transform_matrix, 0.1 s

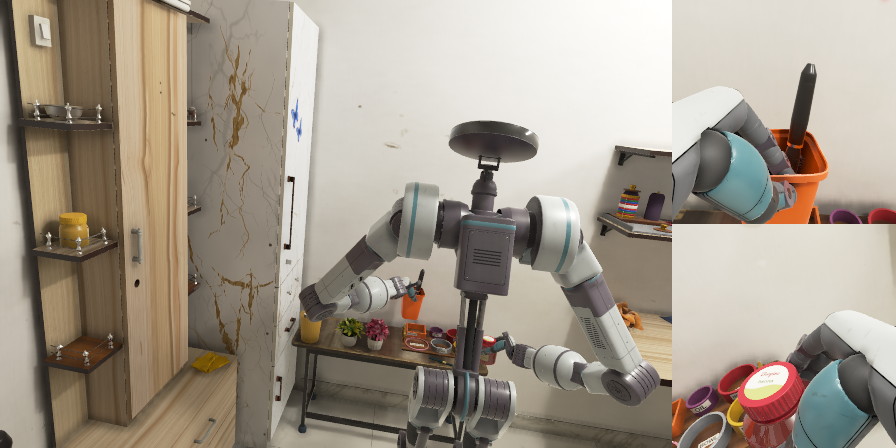R 577 -222 659, 52 64 -57, 81 -58 9, 80, tips 21 6 153, 29 104 155, 5 109 155. L 702 127 790, 43 -52 -74, -90 -30 -31, 0, tips 20 -50 152, 27 -68 154, 5 -70 153. Base. Camera -1258 239 1629, 96 15 -26, 17 -98 8
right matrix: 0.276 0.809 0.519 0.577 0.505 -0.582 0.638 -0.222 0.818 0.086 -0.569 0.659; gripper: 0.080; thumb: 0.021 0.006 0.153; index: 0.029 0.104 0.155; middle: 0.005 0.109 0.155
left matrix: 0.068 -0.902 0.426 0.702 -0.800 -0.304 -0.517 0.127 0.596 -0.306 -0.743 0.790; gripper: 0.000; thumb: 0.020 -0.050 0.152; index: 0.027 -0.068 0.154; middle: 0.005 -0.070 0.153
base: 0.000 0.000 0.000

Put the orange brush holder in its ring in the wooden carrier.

right matrix: 0.273 0.818 0.506 0.580 0.510 -0.569 0.645 -0.223 0.816 0.082 -0.573 0.649; gripper: 0.065; thumb: 0.023 0.030 0.152; index: 0.029 0.091 0.154; middle: 0.007 0.099 0.154
left matrix: 0.006 -0.918 0.396 0.748 -0.799 -0.243 -0.551 0.103 0.602 -0.313 -0.735 0.764; thumb: 0.024 -0.068 0.145; index: 0.029 -0.048 0.146; middle: 0.006 -0.066 0.151
